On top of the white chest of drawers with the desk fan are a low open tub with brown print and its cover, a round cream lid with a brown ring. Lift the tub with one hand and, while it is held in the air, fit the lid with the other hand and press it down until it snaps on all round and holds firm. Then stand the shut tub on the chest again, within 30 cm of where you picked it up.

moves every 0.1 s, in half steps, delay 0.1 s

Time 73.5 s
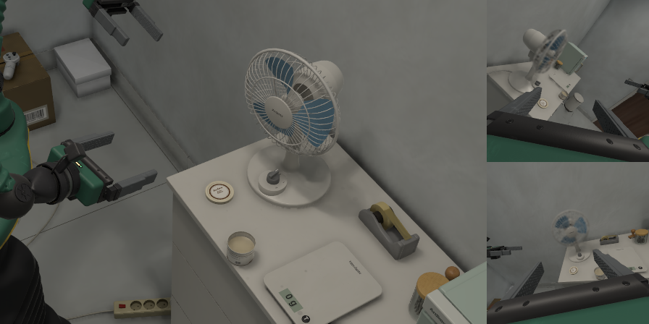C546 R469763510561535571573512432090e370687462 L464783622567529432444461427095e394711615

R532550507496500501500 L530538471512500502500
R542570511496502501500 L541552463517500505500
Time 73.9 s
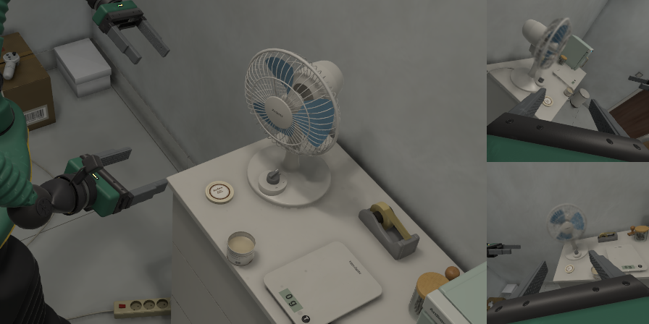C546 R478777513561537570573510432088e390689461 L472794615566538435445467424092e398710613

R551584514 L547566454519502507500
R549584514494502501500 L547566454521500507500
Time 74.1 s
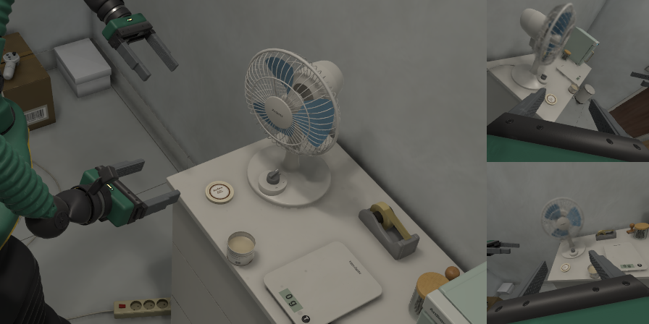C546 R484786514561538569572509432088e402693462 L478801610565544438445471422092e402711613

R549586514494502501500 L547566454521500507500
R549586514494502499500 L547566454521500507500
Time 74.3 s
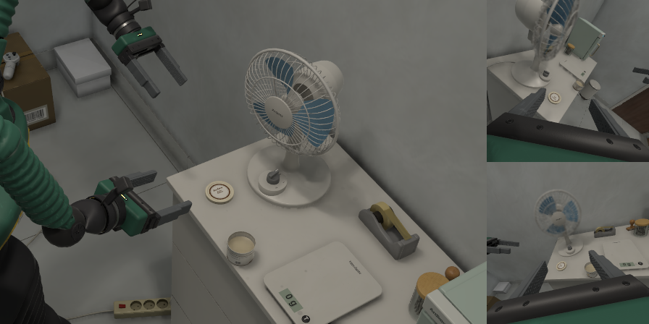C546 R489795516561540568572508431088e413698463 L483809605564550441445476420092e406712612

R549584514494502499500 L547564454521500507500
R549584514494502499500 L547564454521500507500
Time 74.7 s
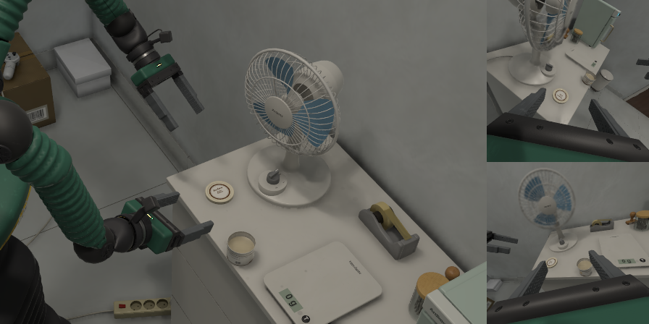C546 R500814520562542567572504431088e430712466 L494823595560561448445484418092e415715612

R551584514494504501500 L548564456521500507500
R549584514494502499500 L548564456521500507500
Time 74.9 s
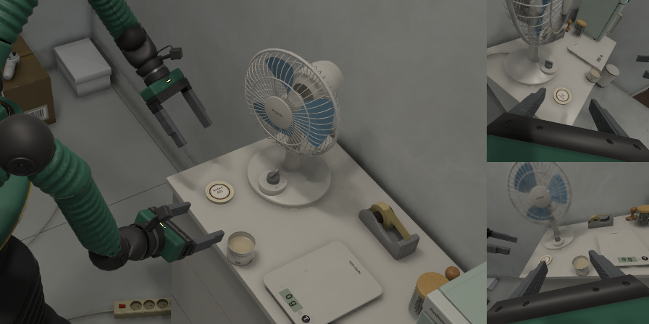C546 R506823522562544565571504430088e436720468 L499831591559566453445489417092e420719612

R549582512494502499500 L546560458521498505500
R545576513494502499500 L544556460519498505500
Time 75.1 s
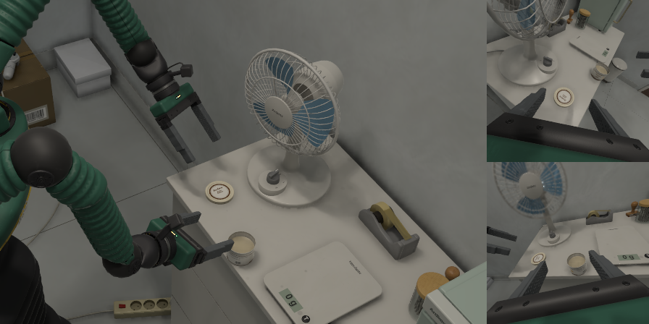C546 R512832523562545564571502430088e441729470 L504838586557570458446494416092e425722612

R536562510 L535544466515500504500
R527544506496502501500 L524532476512500502500e521534507
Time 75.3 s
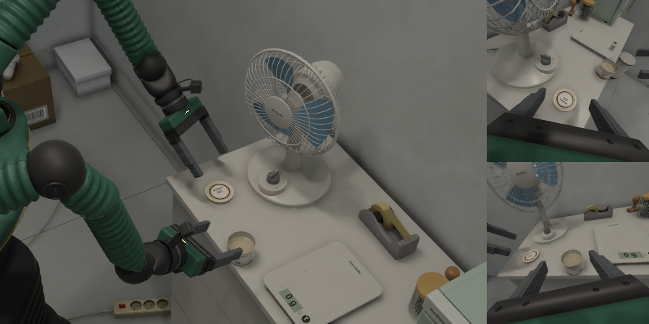C546 R516840525562546563571501430088e444736471 L508844582556573461445497416092e429726611

R514524502 L512516486e509524509
R504506501 Le505510503
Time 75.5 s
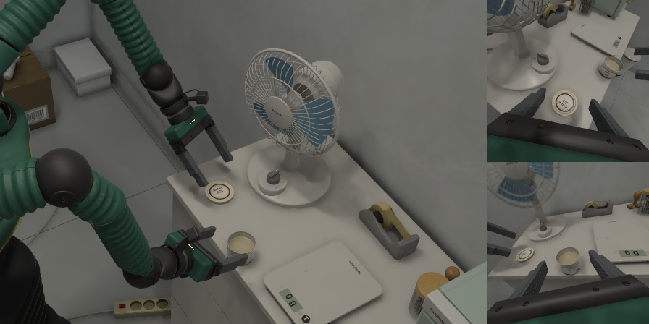C546 R518843525562547563571500429088e445739472 L510846581555575464445500416092e430729612

L498496498
L498496498
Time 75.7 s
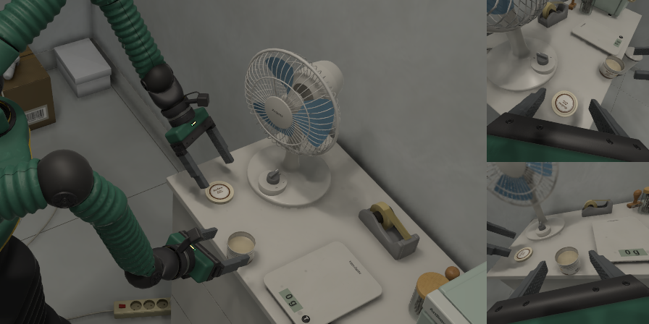C546 R518843525562547562571500429088e445740472 L510846581556575464445500416092e430729612

hold
hold
hold
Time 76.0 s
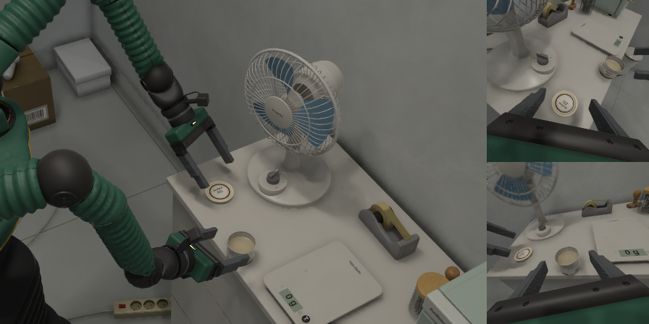C546 R518843525562547562571500429088e445740472 L510846581556575464446500416092e430729612

R495494497 L497494496
R495492497 L495492497
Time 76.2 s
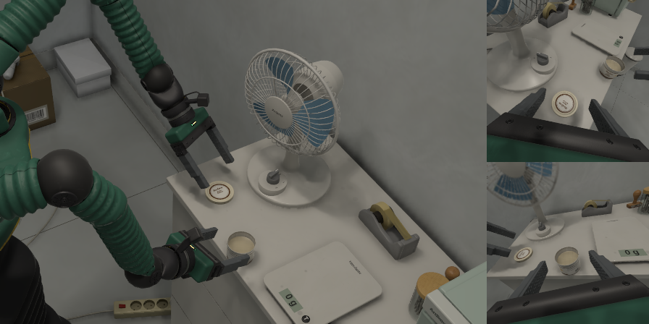C546 R518843525562547562571500429088e445739472 L510846581556575464446500416092e430729612

hold
hold
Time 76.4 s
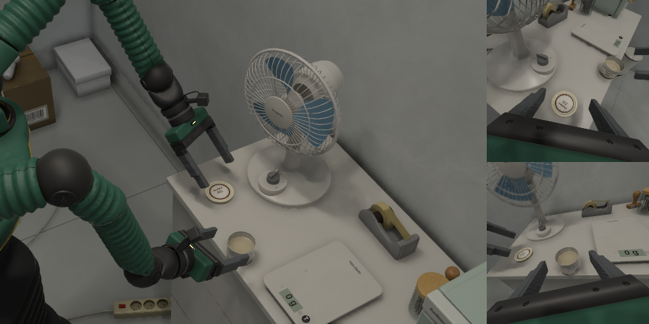C546 R518843525562547562571500429088e445739472 L510846581556575464446500416092e430729612

hold
R503516508 L503514495
R511536516 L509532492
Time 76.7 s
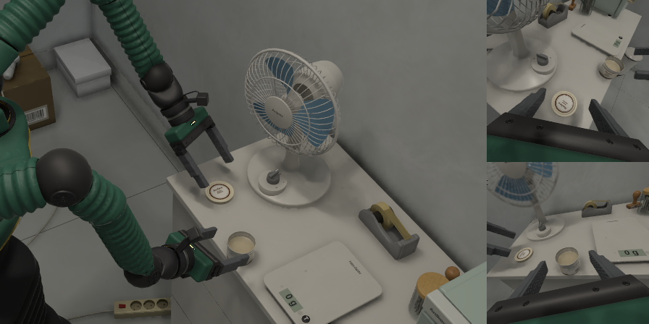C546 R518843525563547562571500429088e445740473 L510846581556575464446500416092e430730613

R516550524e512558524 L513542490e513552518
R518554523 L513544490e513554518
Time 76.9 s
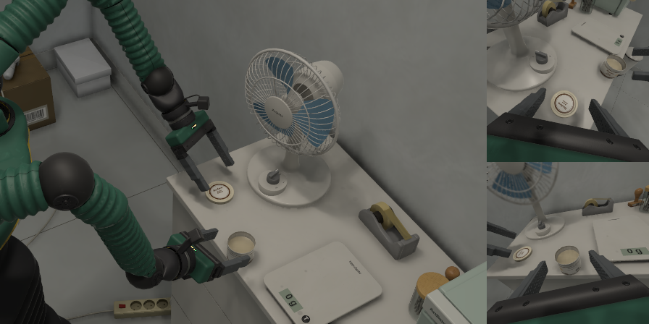C546 R520848528562547562571500429088e447746475 L511850580556575464446500416092e432735615

R516544522 L507534495e510544513
R513528516 L503522495502500500500e507530507
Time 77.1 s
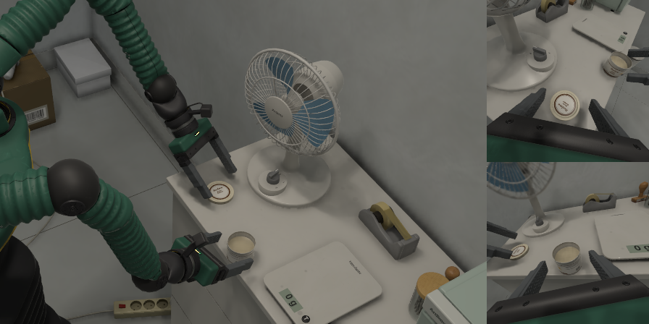C546 R522854531562547562571500429088e448752477 L513855579555575464445499416092e433740616

R512518512 L499514496
R510512511 L499512496
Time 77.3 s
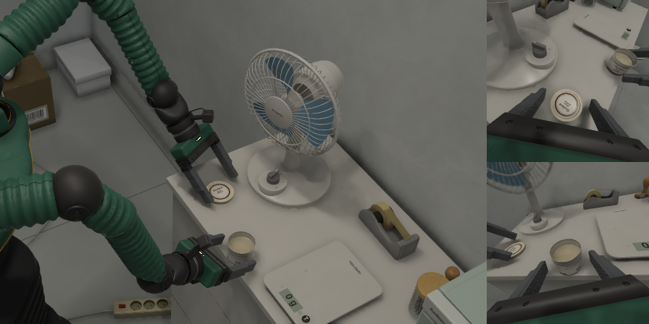C546 R523857532562547562571500429088e448755477 L514858579555575464445500416092e433742617

R505506507
R500500502
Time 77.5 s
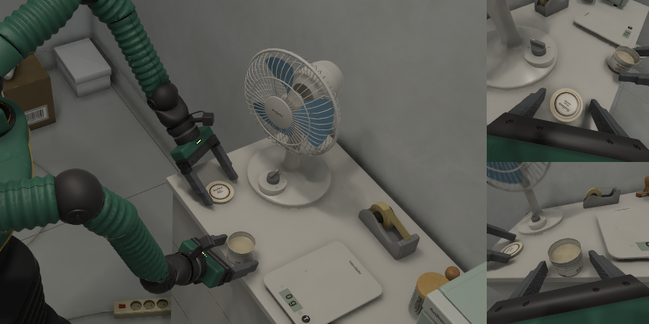C546 R525859534562547562571500429088e448757478 L514859579555575464446500416092e434743617

hold
R498496498500500498460 L495498497500500500460
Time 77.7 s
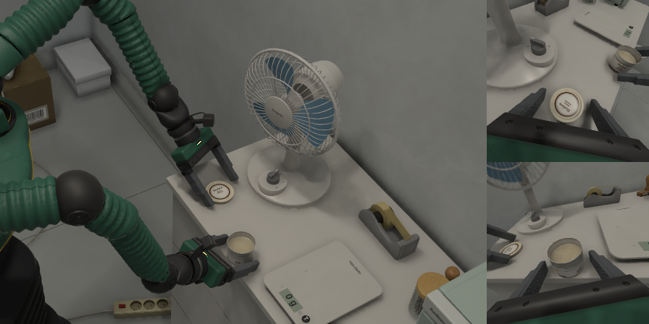C546 R525859534562547562571500429088e448757478 L514859579555575464446500416092e434743617

R498496498500500498460 L495498497500500500460
R498496498500500500460 L498498498500500500460
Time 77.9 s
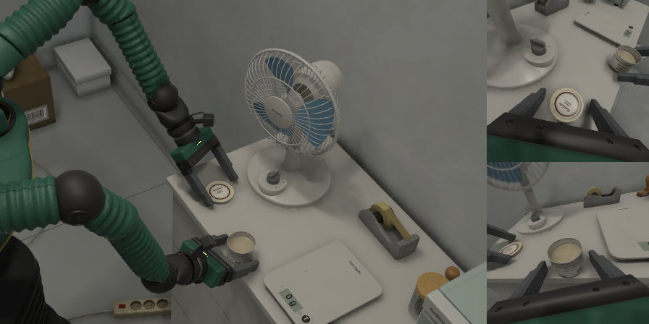C546 R525859534563547562571500429088e448757478 L514860579555575464446500416081e434743617

L498496498500500500460
L497496496500500500490
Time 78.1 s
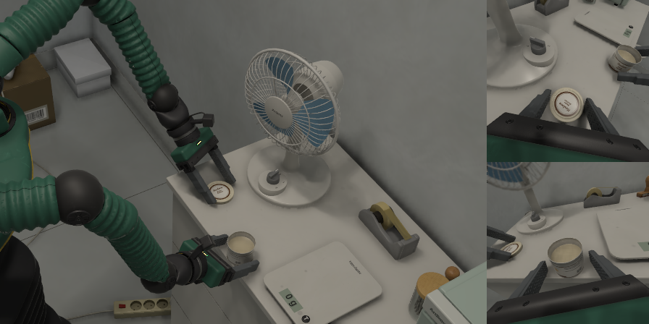C546 R525859534563547562571500429088e448757478 L514860579555575464446500416071e434743617

L497496496500500500490
R498496498500500500460 L497496496500500500490
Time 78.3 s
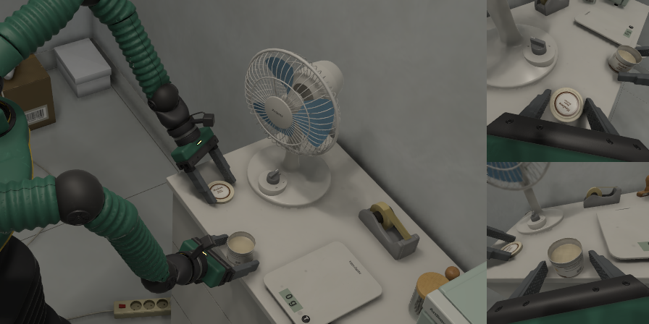C546 R525859534562547562571500429074e448757478 L514860579555575464446500416071e434743617

R498496498500500500460
R498496498502500500490
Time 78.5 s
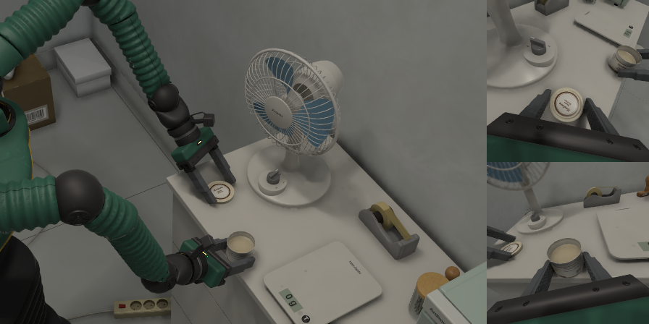C546 R525859534562547562571500429061e448757478 L514859579555575464446500416071e434743617

R498496498502500500490
R498496498500500500490
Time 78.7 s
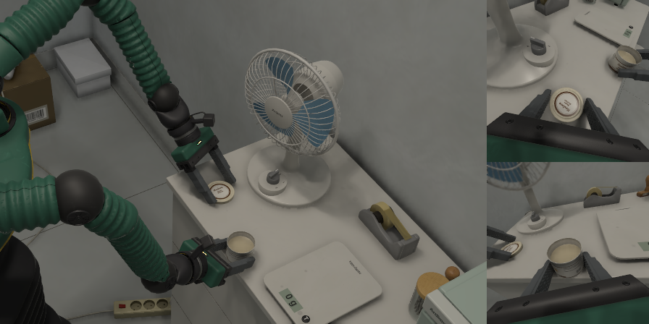C546 R525859534562547562571500429061e448757478 L514860579555575464446500416071e434743617

hold
hold
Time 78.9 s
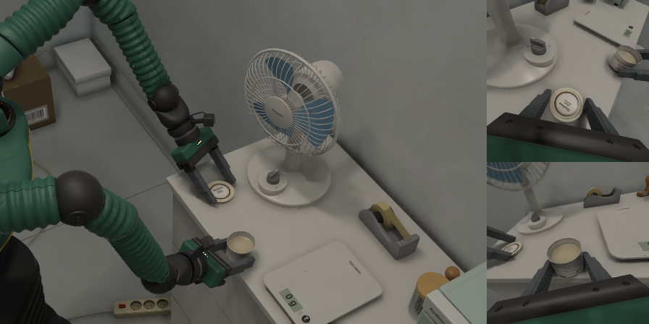C546 R525859534562547562571500429061e448757478 L514859579555575464446500416071e434743617

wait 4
L495498497
hold
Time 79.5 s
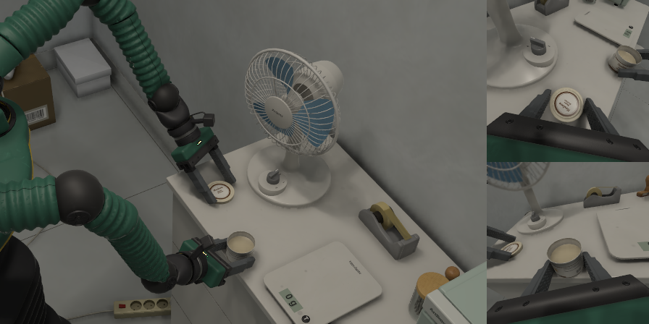C546 R525859534562547562571500429061e448757478 L514860579555575464445500416071e434743617

L495496497
hold
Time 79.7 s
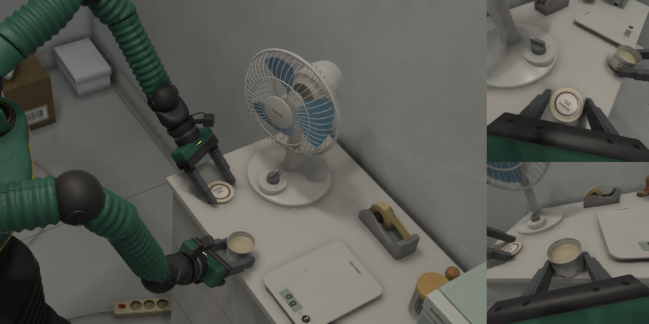C546 R525859534562547562571500429061e448757478 L514860579555575464446500416071e434743617

hold
hold
R498476502 L497474496e502478489
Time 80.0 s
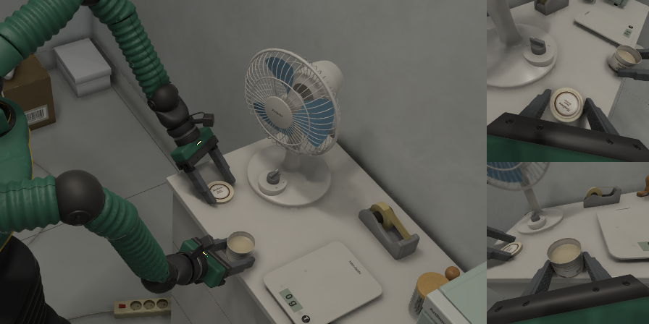C546 R525859534562547562571500429061e448757478 L514860579555575464445500416071e434743617

R499454506 L497446496
R500442514500496500500 L495418497
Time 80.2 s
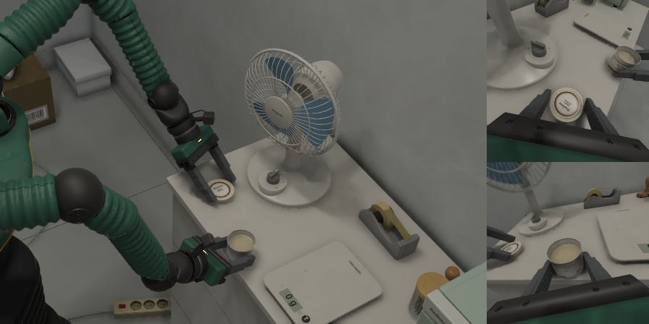C546 R525855535562547562571500429061e447753478 L514855579555575464446500416071e433738615

R500442524500494498500 L495400495
R503444534500492498500 L498390488
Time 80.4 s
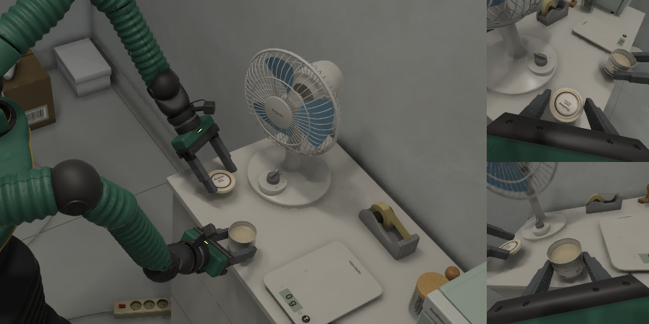C546 R525849537561547563572500431061e447749478 L514844579555575464446500416071e432728610

R504450540500490500500 L503390479500504500500
R504458538500490500500 L512400462500508500500
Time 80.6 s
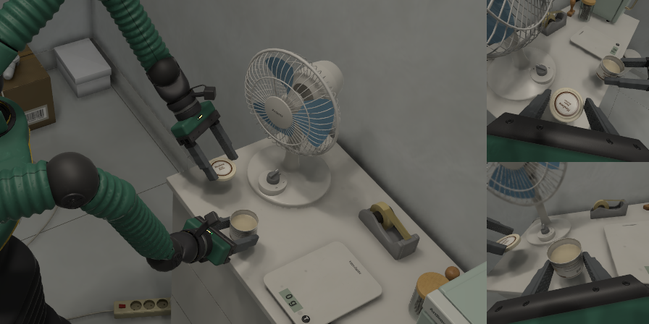C546 R526844542559548565575500433061e446746479 L514833577555575464445500416071e430718602

R503464530500492500500 L523414440500514500500
R501480516 L531440418500518500500
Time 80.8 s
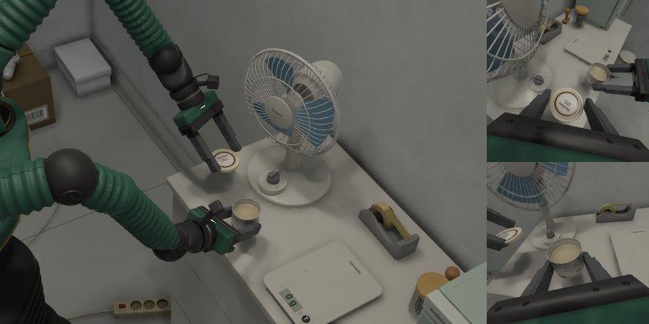C546 R527841545557548567577499436061e445745479 L516824571553575461441500419071e431711594

R499490506 L537466403500520500500
L540484398500522500500
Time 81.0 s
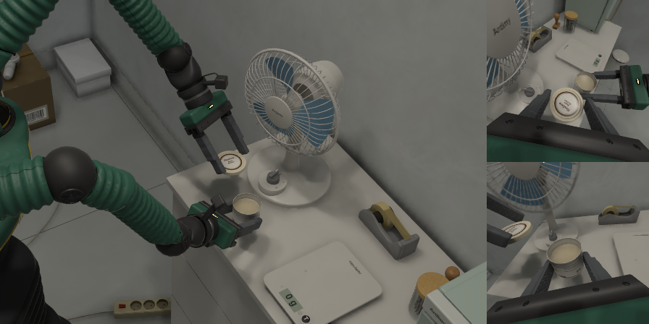C546 R527840546556548567577499436061e445745479 L520820561550575457435500424071e434710588

L537496403500520500500
L528506423500516498500
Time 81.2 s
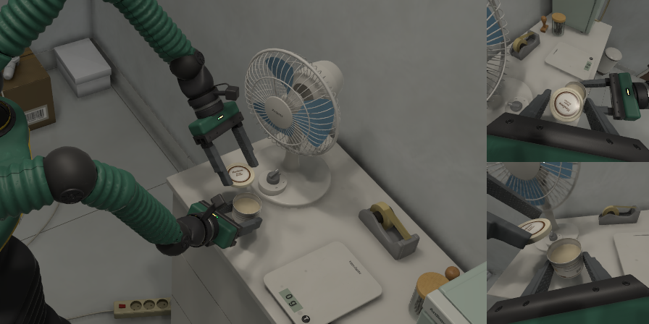C546 R527840546556548567577500436061e445745479 L525820551546576454430499429071e438712583

L518516446500512498500
R496494499 L508522472
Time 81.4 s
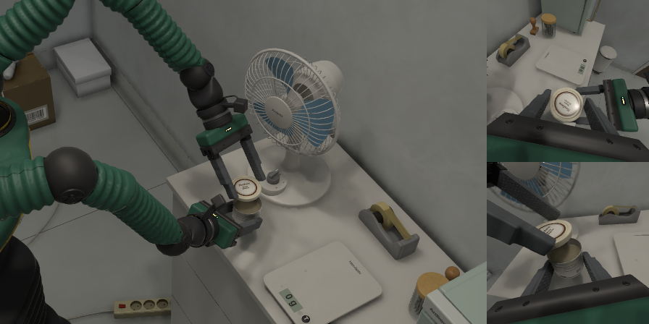C546 R527840546556548567577500436061e445745480 L527822545544576452426500432071e441715581

L502524488
L497516496
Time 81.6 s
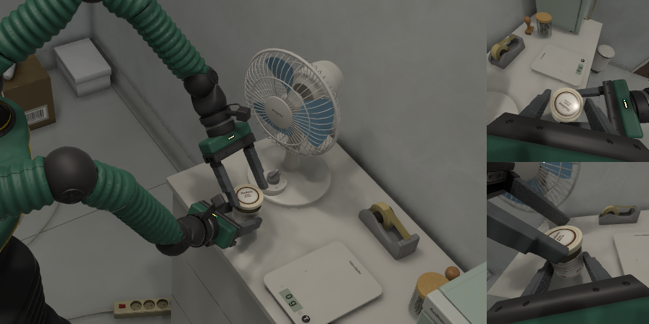C546 R527840546556548567577500436061e445745480 L528825543544575451426500433071e443717582

hold
hold
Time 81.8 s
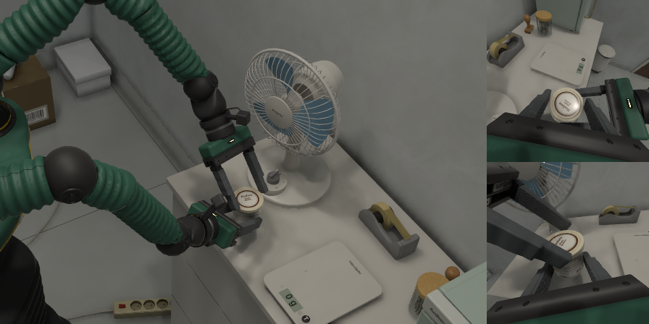C546 R527840546556548567577500436061e445745479 L528827544544575451426500433071e443718582

hold
L498498500
L498500502
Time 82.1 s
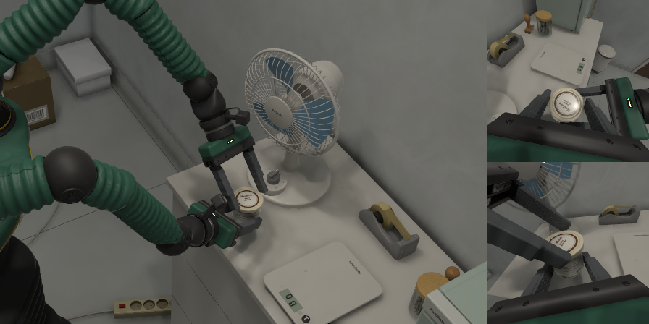C546 R527840546556548567577500436061e445745479 L528826544544575451426500433071e443718582

L498504502
L498504500
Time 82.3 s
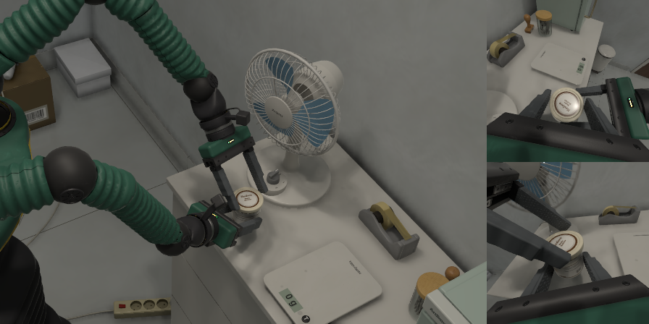C546 R527840546556548567577500436061e445745479 L528827544544575451426500433071e444718583

L498506498
L498510498
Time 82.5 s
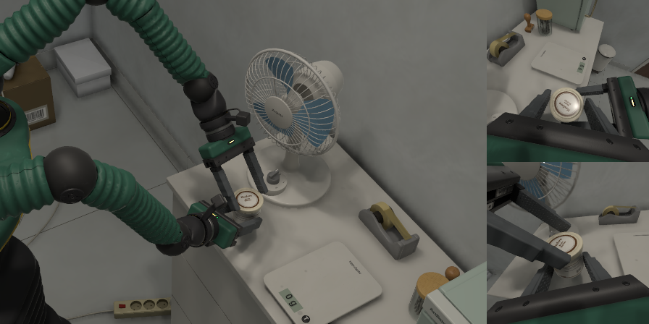C546 R527840546556548567577500436061e445745479 L528828544544575451426500433071e444719583

L498510498
L498510498
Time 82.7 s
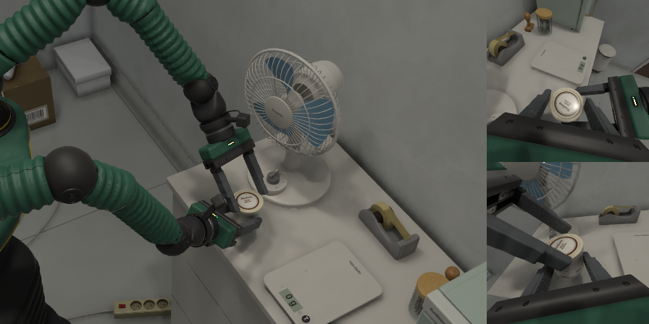C546 R527840546556548567577500436061e445745479 L528830544544575451426500433071e445720584

L496508499
R498492500502500498500 L496508499
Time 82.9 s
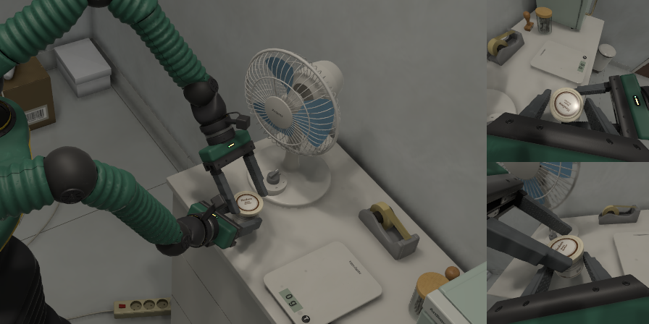C546 R527841546556548567577500436061e445745479 L528830544544575451426500433071e445721584

L496510499
L496510499
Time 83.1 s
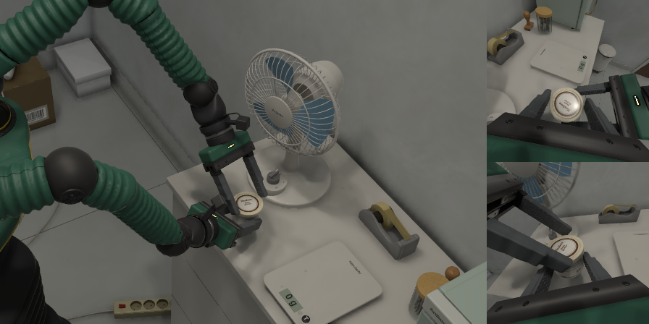C546 R527841546556548567577500436061e445745480 L528831544544575451426500433071e445721584

L496510499
hold
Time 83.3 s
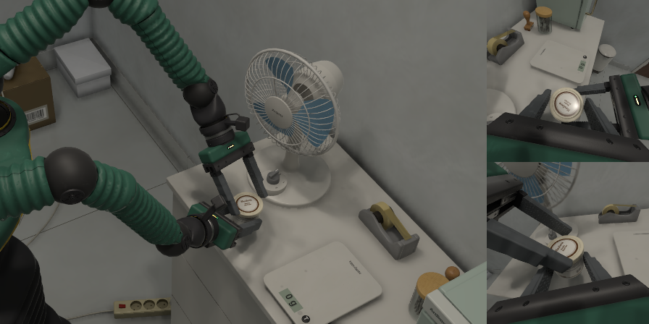C546 R527841546556549567577499436061e445745480 L528831544544575451426500433071e445721585

hold
L496498499
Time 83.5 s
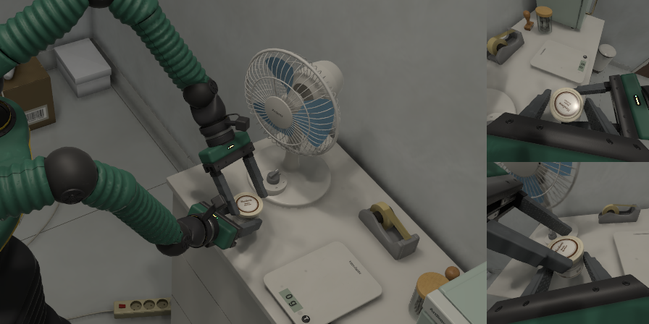C546 R527841546556549567577499436061e445745480 L528831544544575451426500433071e445721585

L496492499
L495490497
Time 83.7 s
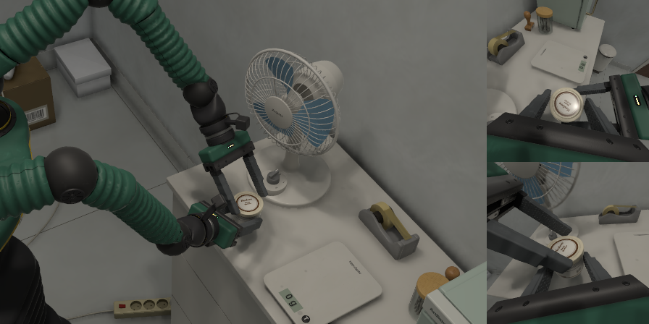C546 R527840546556548567577499436061e445745480 L528830544545575451426500433071e445721584

L495490497
L495492497
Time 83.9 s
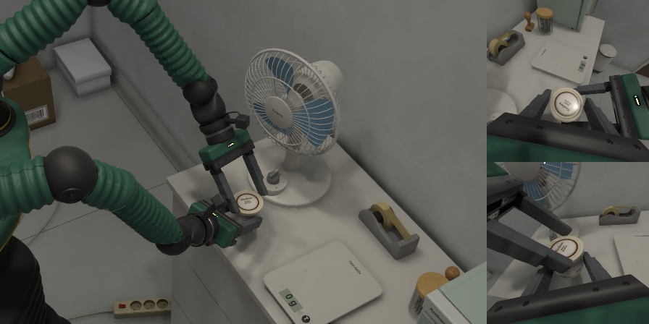C546 R527840546557547568577500436061e445745480 L528830544545575451426500433071e444720584

hold
R497500496
hold
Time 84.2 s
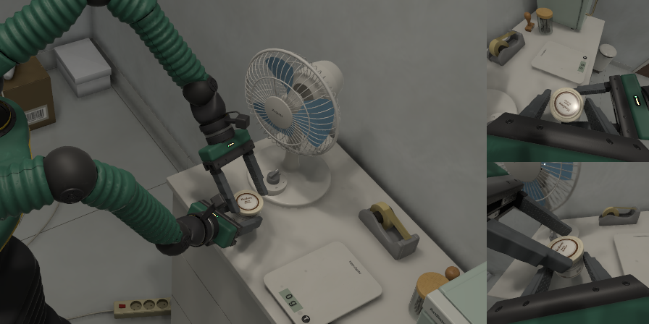C546 R527840546557547568577500436061e445745479 L528830544545575451426500433071e444720584

hold
L498494498500502500526
hold
